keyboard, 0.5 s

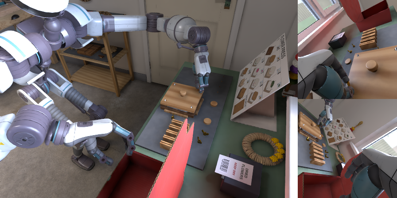R -133 532 345, 42 88 -22, 86 -31 42, 46, tips 22 25 153, 30 92 154, 6 91 154. L 206 656 793, 1 100 -9, -14 9 99, 1, tips 26 -47 152, 23 -82 154, 9 -55 84. Base. Camera 740, -5 67 74, 100 7 0

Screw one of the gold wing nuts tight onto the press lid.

L> a1 e14 x1 thumb -1 -4 -1 index 1 4 -1 middle 0 0 -2
